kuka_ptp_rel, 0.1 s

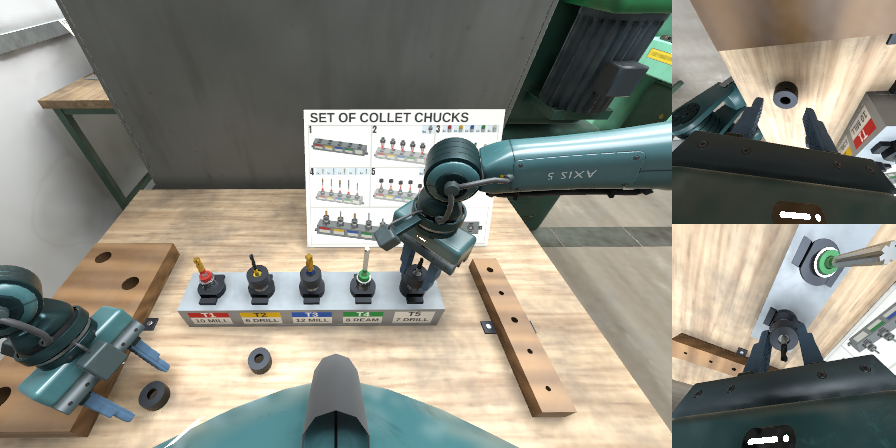R joints 102 39 -111 115 -86 74 122, 400 -138 105, 0 0 -100, 75 66 0, 35. L joints 87 92 -112 136 -89 65 -70, 242 280 47, -12 -32 -94, 95 -32 -1, 56. Torso joints 431. Base. Head 0 44. Camera 111 0 503, 72 0 -69, 0 -100 0

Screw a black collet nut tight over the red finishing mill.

R: GRIP(24.1)
L: PTP_REL {A1 -0.48, A2 -0.38, A3 -0.34, A4 -0.25, A5 -0.51, A6 -0.68, A7 0.09}
